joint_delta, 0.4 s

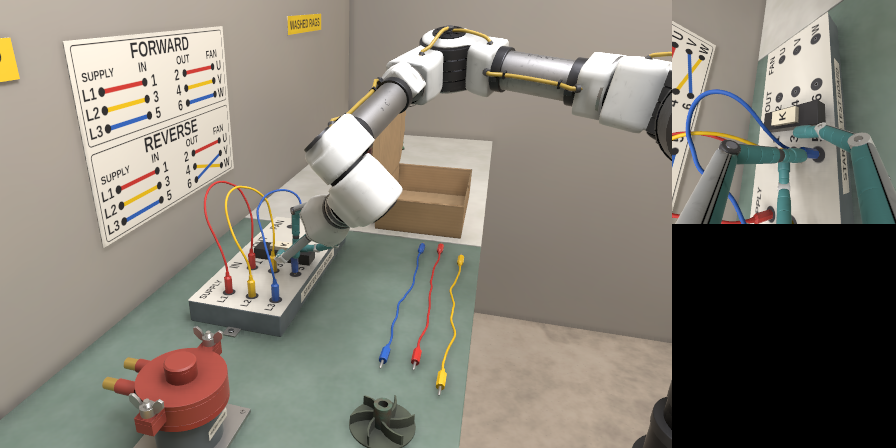R joints 103 26 -109 104 -134 99 119, 650 -173 95, 62 -51 -60, -46 38 -80, 30, tips 0 24 182, 17 10 199, -17 10 199. Torso joints 290. Base. Camera 313 638 514, 27 -88 -40, -96 -29 0

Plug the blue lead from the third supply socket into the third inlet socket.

R487495493494490495507506t500511497i500500500m500499499 T499 B500500500
